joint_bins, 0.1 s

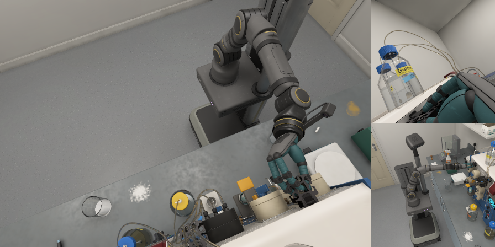R joints -95 20 -17 73 73 -33 3, 234 597 1289, 12 99 -3, 94 -10 33, 10, tips 12 19 104, 17 39 102, 2 44 107. Torso joints 465. Camera 420 582 1719, -8 -41 -91, -93 36 -8

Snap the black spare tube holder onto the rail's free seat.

128 128 128 128 127 128 129 0 128 128 128 128 128 128 128 128 128 128
